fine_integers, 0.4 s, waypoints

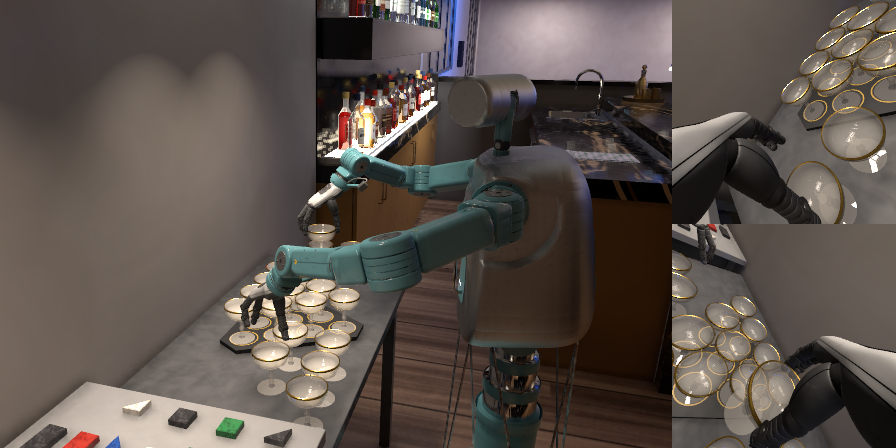R 571 -139 249, 0 -1 -100, 87 50 -1, 81, tips 15 -1 125, 21 95 126, 4 94 126. L 560 294 150, 0 0 -100, -92 38 0, 96, tips 15 9 124, 21 -101 126, 4 -103 125. Base. Camera 81 1377 783, 27 -91 -31, -96 -28 1
57113,-13899,24913,15737,27101,-171,8076,1533,-130,12521,2117,9482,12613,411,9411,12555,56046,29432,15012,17415,-26123,66,9590,1497,876,12406,2125,-10122,12572,353,-10306,12542,0,0,0

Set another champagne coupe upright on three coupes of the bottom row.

59145,-5876,24536,15714,27089,-128,6591,1492,992,12690,2107,8828,12706,418,8949,12550,54776,30744,14043,17390,-26091,16,9567,1501,881,12436,2127,-10261,12561,358,-10327,12540,23,0,0
